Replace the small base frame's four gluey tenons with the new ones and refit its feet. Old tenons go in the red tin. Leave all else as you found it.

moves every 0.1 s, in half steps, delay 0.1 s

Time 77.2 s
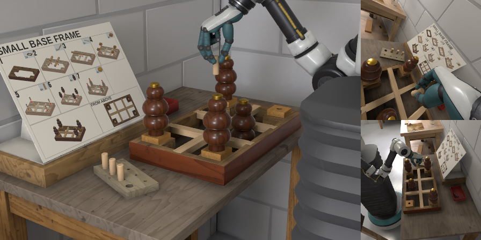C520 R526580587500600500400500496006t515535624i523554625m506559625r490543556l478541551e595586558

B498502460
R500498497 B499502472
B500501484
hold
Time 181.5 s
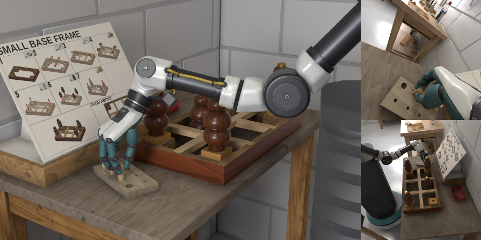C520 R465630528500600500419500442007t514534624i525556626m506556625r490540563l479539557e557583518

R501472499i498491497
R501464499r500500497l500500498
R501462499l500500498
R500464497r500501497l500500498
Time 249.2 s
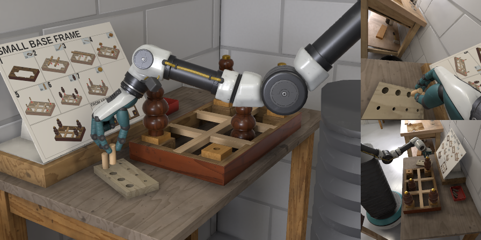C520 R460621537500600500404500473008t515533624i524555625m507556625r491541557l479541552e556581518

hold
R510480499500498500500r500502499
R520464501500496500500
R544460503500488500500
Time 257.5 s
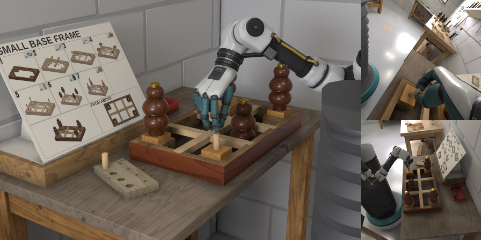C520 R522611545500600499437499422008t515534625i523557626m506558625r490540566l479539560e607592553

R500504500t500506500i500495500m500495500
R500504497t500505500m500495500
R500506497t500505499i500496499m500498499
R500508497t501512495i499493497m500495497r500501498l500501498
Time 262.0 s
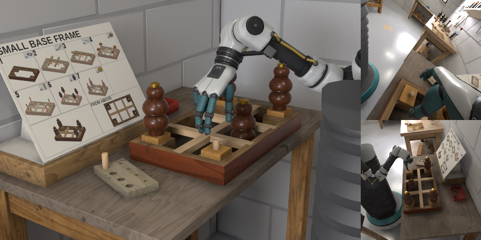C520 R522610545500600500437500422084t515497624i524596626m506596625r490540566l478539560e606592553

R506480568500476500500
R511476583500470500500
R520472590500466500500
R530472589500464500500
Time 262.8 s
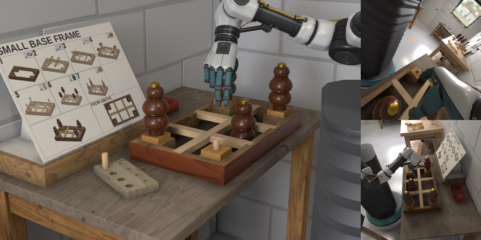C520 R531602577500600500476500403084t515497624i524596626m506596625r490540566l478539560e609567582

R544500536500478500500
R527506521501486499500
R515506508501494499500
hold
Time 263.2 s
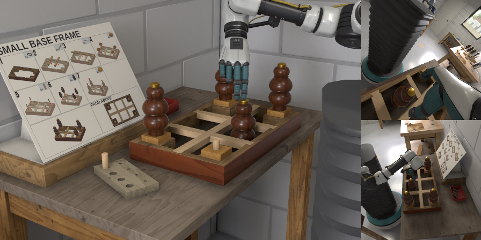C520 R540602586499600500492500400084t515497624i524596626m506596625r490540566l478539560e614560586

hold
hold
hold
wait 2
R501516499
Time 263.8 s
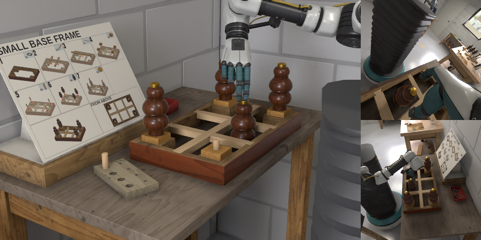C520 R541602586500600500492500400084t515497624i524596626m506596625r490540566l478539560e614559587

R501538499
R501564499
R501576499
R501572499
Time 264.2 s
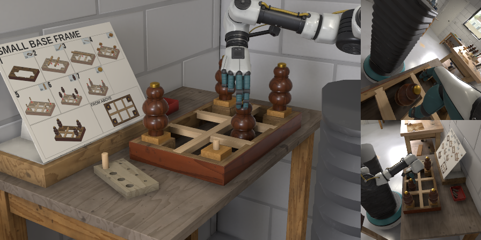C520 R541610587500600500492500400084t515497624i524596626m506596625r490540566l478539560e613565584

R500558497
R500536497
R500518497
R500504497
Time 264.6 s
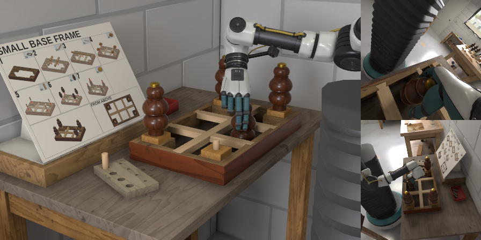C520 R541623587500600500492500400084t515497624i524596626m506596625r490540566l478539560e611572578

hold
hold
Rt500505500i500497500m500495500
hold
Rt500505500i500497500m500495500
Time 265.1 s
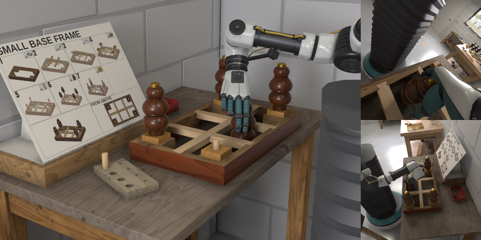C520 R541624587500600500492500400082t515498624i524595626m506595625r490540566l478539560e611573577

Rt500505500i500497500m500495500
Rt500505500m500495500
Rt500505500i500497500m500495500
Rt500505500i500497500m500495500
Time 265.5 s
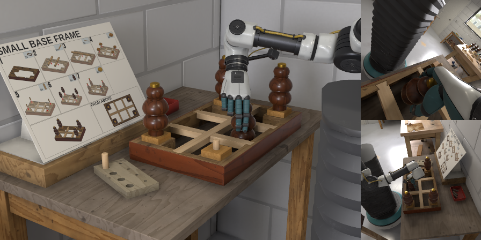C520 R541624587500600500492500400069t515505624i524591626m506588625r490540566l478539560e611573577

Rt500505500m500495500
Rt500499500i500497500m500495500
Rt500499500i500497500m500501500
Ri500497500m500501500
Ri500497500
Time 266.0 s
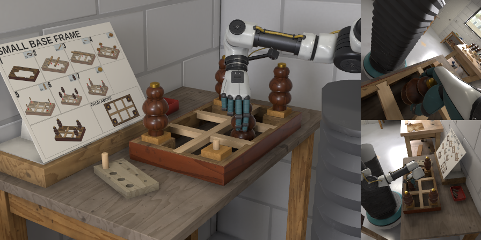C520 R541624587500600500492500400064t515507624i524587626m506583626r490540566l478539560e611573577

Ri500502500m500499500
Rt500508500i500499500m500496499r500500499l500500499
Rt500516500i500495500m500493499r500500497l501500497
Rt501520498i499491499m500491498
R500494497m500490498r500500497l501501497
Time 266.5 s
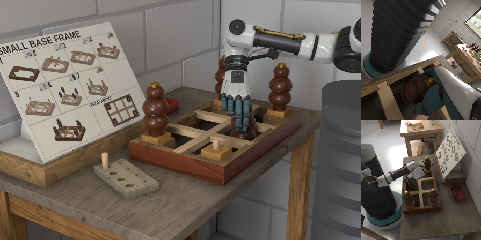C520 R541624587500600500492500400060t515510625i524586626m506583625r490540564l479539558e611573577

R500488497t501518498i499490499m500488498r500500497l501501497
R501478499t501518498m500489498
R501466499r500500497l500500498
R500454497t501519498l500500498
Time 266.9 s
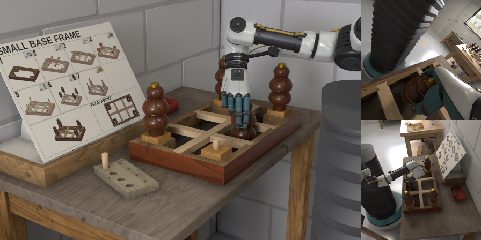C520 R541622587500600500492500400059t515510624i524585625m506583625r490540560l479540554e611572578

R500446497r500501497l500500498
R500448497
R500456497
R500470497r499501499l500501499
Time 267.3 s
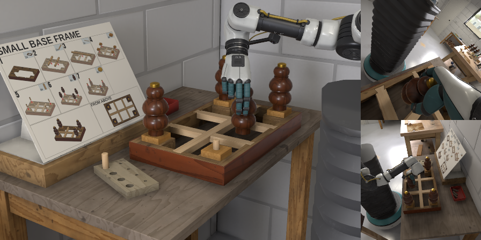C520 R541612587500600500492500400059t515510624i524585625m506583625r490541557l479540552e613566582

R500482497
hold
Rr500502499l500501499
hold
R496494490500502500500
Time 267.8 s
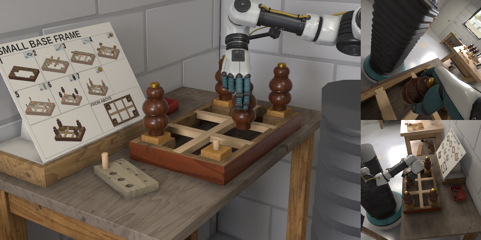C520 R541610586500600500492500400059t515510624i524585625m506583625r490542556l478542551e614564584

R488486475500508500500
R480478458500518500500
R474472445500524500500
R467468432500528500500
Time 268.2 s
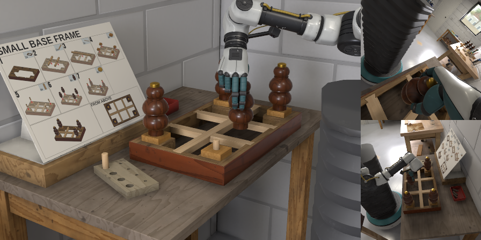C520 R538607581500600500484500401059t515510624i524585625m506583625r490543556l478542551e614564584

R463466425500530500500
R461466422500532500500
R461466422500534500500
R461470422499534501500
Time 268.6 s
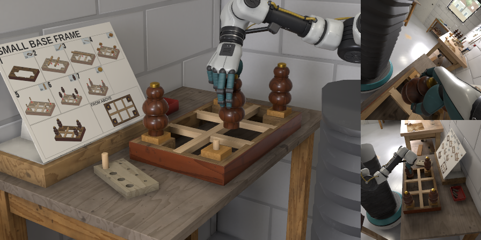C520 R530601565500600500462500408059t515510624i524585625m506583625r490543556l478542551e614568581

R462474421499534501500
R466482428500530500500
R468492439500526500500
R478504455500518500500
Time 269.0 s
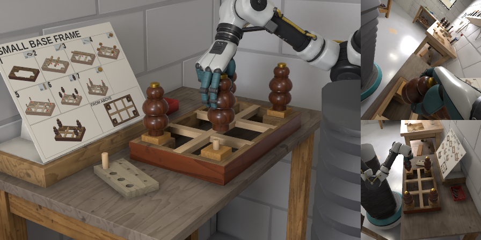C520 R523597550500600500441500419059t515510624i524585625m506583625r490543556l478542551e607581569

R491518478
R499518493
R500510500
hold
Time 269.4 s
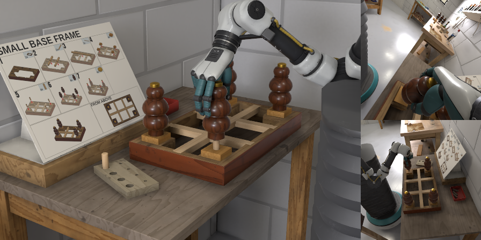C520 R521600546500600500437500422059t515510624i524585625m506583625r490543556l478542551e603589558

R500496497
hold
hold
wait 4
R500498497
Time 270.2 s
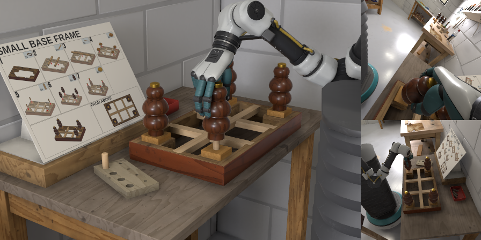C520 R521601546500600500437500422059t515510624i524585625m506583625r490543556l478542551e603589558

R500502497
R500504497
R501500499
R500498500
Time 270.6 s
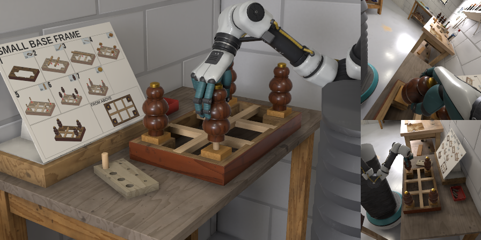C520 R521602546500600500437500422059t515510624i524585625m506583625r490543556l478542551e603589558

R497496497
R497496494
R502496493
R503498494
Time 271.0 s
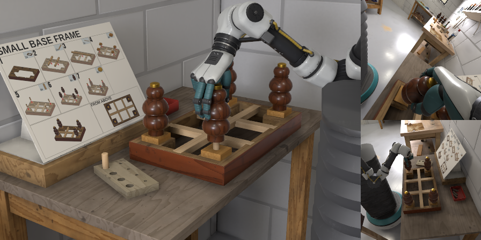C520 R520602546500600500437500422059t515510624i524585625m506583625r490543556l478542551e603590557

R504498499
hold
R499496501
R497496500
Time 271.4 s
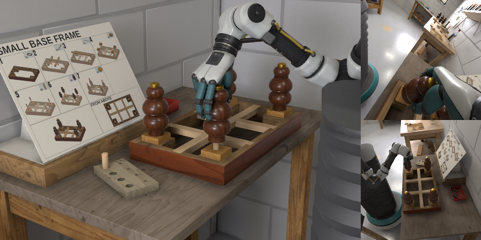C520 R521602546500600500437500422059t515510624i524585625m506583625r490543556l478542551e604589558

R497496497
R500498494
hold
R500500497
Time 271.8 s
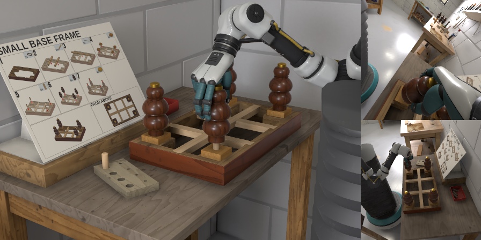C520 R521603546500600500437500422059t515510624i524585625m506583625r490543556l478542551e604590557

R500500497
R500504497
R500506497
R500508497
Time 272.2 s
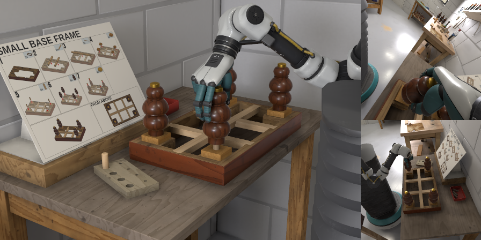C520 R521604546500600500437500422059t515510624i524585625m506583625r490543556l478542551e604590557

R500506497
R500506497
R500508497
R500508497
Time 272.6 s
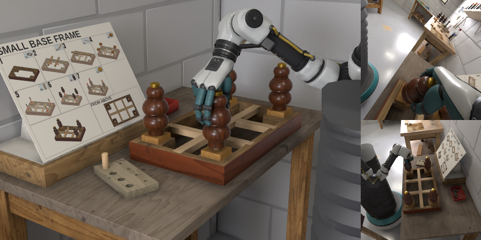C520 R521606546500600500437500422059t515510624i524585625m506583625r490543556l478542551e604591555

R500508497
R500504497
R500500497
hold
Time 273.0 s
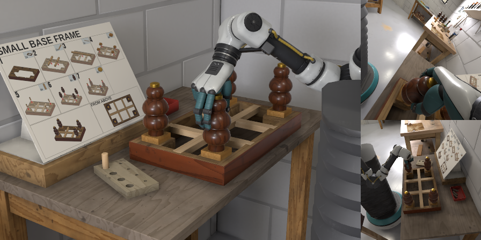C520 R521608546500600500437500422059t515510624i524585625m506583625r490543556l478542551e605592554

hold
R500500497t500509499i500495500m500495499
Rt501500500i500500501m500499500
Rt500498500i500502500m500502500
Rt500496500i500504500m500504500
Rt500490500i500510499m500512500r500499502l500499501
Rt500489500i500509500m500512500r500500504l501497503
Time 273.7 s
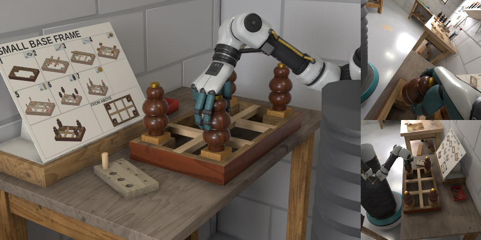C520 R521608546500600500437500422066t515506624i524589625m506586625r490543556l478542551e605592554

Rt500493500i500505500m500508500r500499503l500499504
R499496499r500498506l500499503
R497494500l500501504
R494490503r500501503l501499504
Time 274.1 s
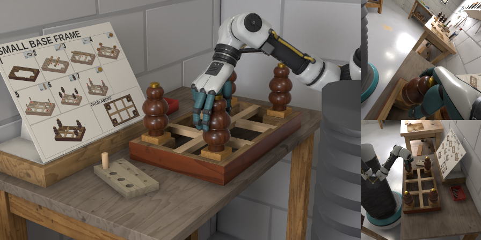C520 R521608546500600500437500422084t515497624i524596625m506596625r490541562l478540555e605592554

R493474504r500500502l501499504
R491450505r500500502
R494436503t500512500i500488500m500488500r500499502
R497440500
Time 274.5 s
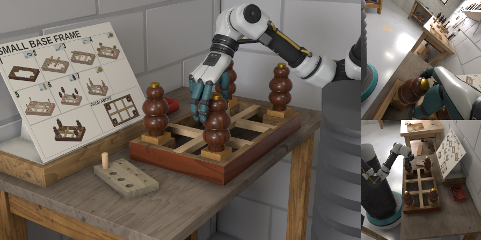C520 R519601547500600500437500422083t515498624i524595625m506596625r490541565l479539559e602590557

R497442500500502500500t500508500i500495500m500494500
R491432502500504500500t500505500i500498500m500498500
R473434514500510500500i500497500m500498500
R446450533500518500500t500505500m500497500
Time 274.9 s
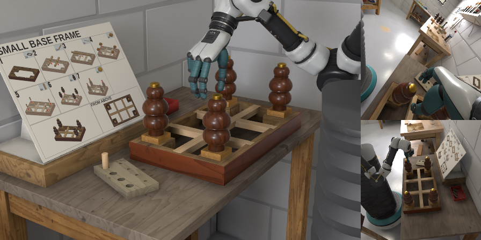C520 R518588548499600500435500424061t515509624i524586625m506586625r490540566l479539559e598585564

R426468547500526500500t500499500i500499500m500499500
R417480552500528500500t500507500i500496500m500496500r500500499l500500499
R416488553500530500500t500499500i500499500m500499500r500500501l500501500
R420494552503530500500i500501500l500500501
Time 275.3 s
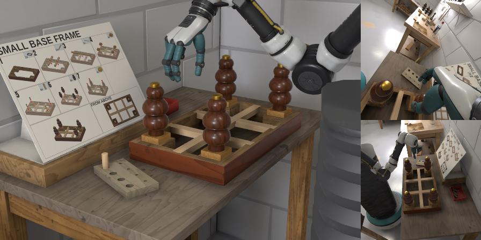C520 R502582559500600499422499437053t515514625i524581625m506582625r490540565l479539559e583581561

R427500548503528500500i500502500r500500501l500500501
R437504541501524501500
R452510531501518501500
R469514520501512501500
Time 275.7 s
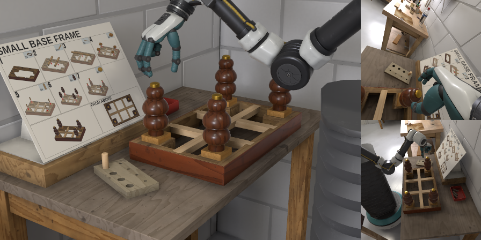C520 R487583569500600499412500453057t515511624i524583625m506582625r490540567l478539560e569577556

R484514509
hold
hold
hold
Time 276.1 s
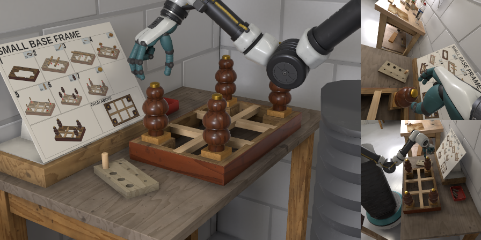C520 R484585571500600499410500456057t515511624i524583625m506582625r490540567l478539560e566576555

hold
hold
hold
R501496499
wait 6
R503496497
hold
hold
hold
R502508496
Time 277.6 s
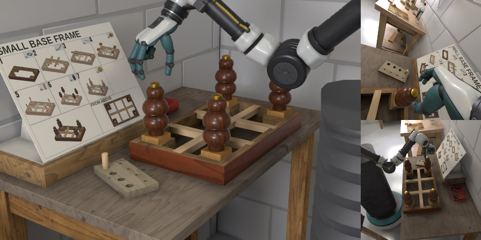C520 R484585571500600499410500456057t515511624i524583625m506582625r490540567l478539560e567576555

R502520496
R502532496
R500536497
R500536497
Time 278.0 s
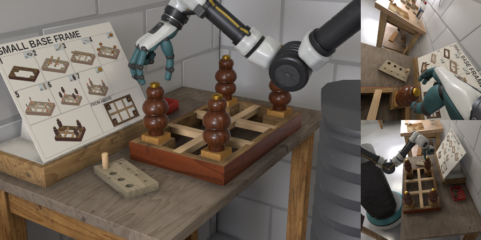C520 R484589571500600500410500456057t515511624i524583625m506582625r490540567l478539560e568578554

R500528497t500501500
R503518497t500505500i500498500m500498500r500500499l500500499
R503506497t500502500i500497500
Rt500505500m500497500
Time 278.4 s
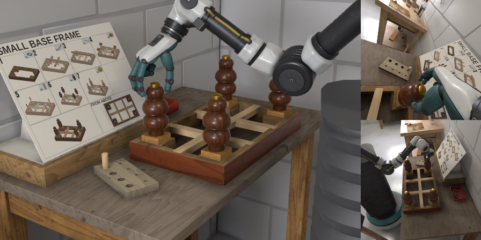C520 R484596571500600499410500456055t515512625i524583625m506582625r490540566l478539560e570580553

R500498497t500499500i500499500m500499500l501500500
Rt500504500i500495500m500495500
Rt500504500
Ri500495500m500495500
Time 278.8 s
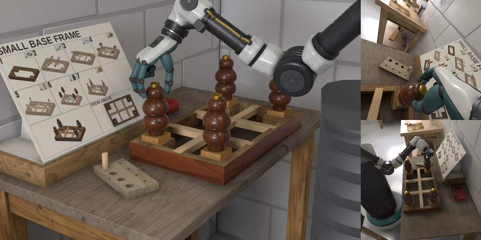C520 R484597571500600499410500456049t515515625i524579625m506579625r490540566l479539559e570580553

Rt500499500i500495500m500495500
Ri500495500m500495500
Rt500502500i500499500m501500500
Rt501509499i500499500m500499500r500500499
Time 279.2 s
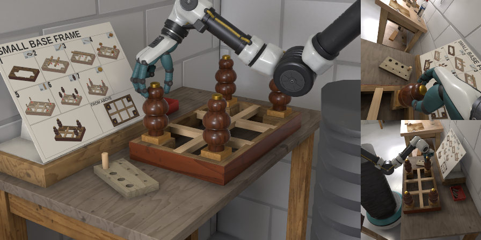C520 R484597571500600499410500456043t515515625i524573626m506573625r490540566l479539559e570580553

Rt501516498i499497499m500497499r500500497l500500498
R503494497t501516497i499494499m500494498
R503490497i499493498m500493497r500500497l501500497
R501484499t501515497i499491498m500491497r500500497
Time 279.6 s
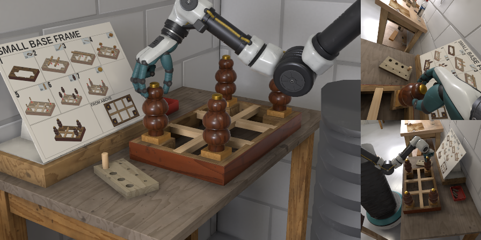C520 R484597571500600499410500456041t515519624i524574626m506574626r490540563l479539558e570580553

R500476497m500491498l501501498
R502470496r500500497l500500498
R502462496
R501460499r500501497l500500498
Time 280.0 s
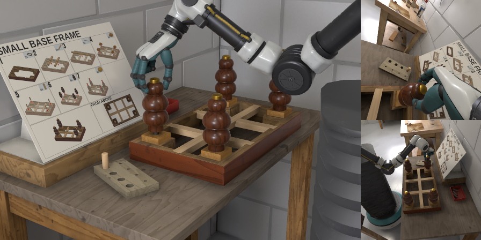C520 R484593571500600499410500456040t515519624i524574625m506574625r490540560l479540555e569579553

R501462499
R502470496
R502482496r499501498l500501498
hold
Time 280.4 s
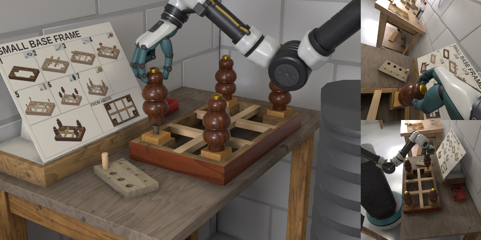C520 R484587571500600499410500456040t515519624i524574625m506574625r491541558l479540553e567577555

hold
R512490510r500502499l500501499
R526490525
R542500543
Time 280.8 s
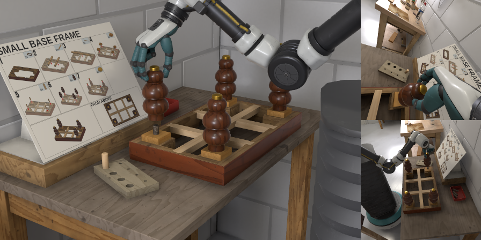C520 R485586572500600499410500456040t515519624i524574625m506574625r490542556l478541551e568577556

R552514553
R558524563
R560532565
R563538565
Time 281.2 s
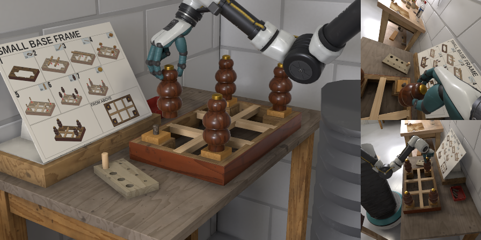C520 R495589583500600500410500456040t515519624i524574625m506574625r490543556l478541551e580575567

R561540563
R557542562
R554544559
R548548549
